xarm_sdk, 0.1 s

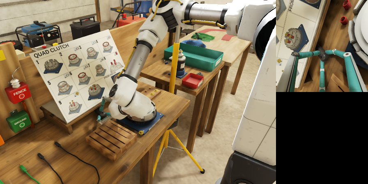R 598 -78 15, 79 -15 -60, -56 22 -80, 22, tips 0 -14 197, 15 10 198, -16 11 199. Base. Camera 59 414 591, 48 -69 -54, -82 -57 0
arm.set_servo_cartesian([598.4, -77.5, 14.8, -126.8, 5.0, -104.7])
arm.set_gripper_position(105)
arm.move_thumb(0.0, -13.9, 196.7)
arm.move_index(15.1, 10.5, 198.2)
arm.move_middle(-16.4, 10.5, 198.8)
base.move(0.0, 0.0, 0.0)

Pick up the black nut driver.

arm.set_servo_cartesian([593.8, -76.5, 16.5, -126.8, 4.4, -109.2])
arm.set_gripper_position(142)
arm.move_thumb(0.0, 11.6, 186.1)
arm.move_index(-25.5, -9.0, 177.4)
arm.move_middle(23.0, -10.1, 177.8)
base.move(-0.1, 0.0, 0.0)
